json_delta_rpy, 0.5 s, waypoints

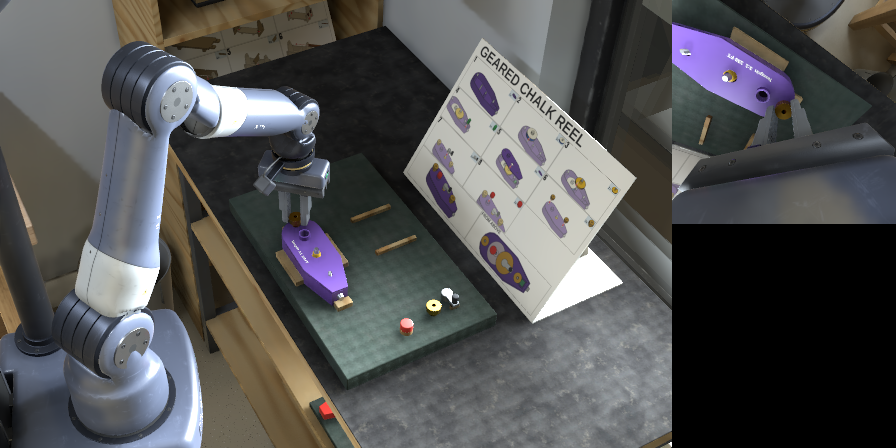R 381 269 86, 0 0 -100, -90 45 0, 22. Base. Camera 206 -934 1273, 14 69 -71, 98 -20 0

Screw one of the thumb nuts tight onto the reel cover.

{"arm": {"position": {"x": 0.1, "y": 0.0, "z": -0.5}, "grip": 0.34}}
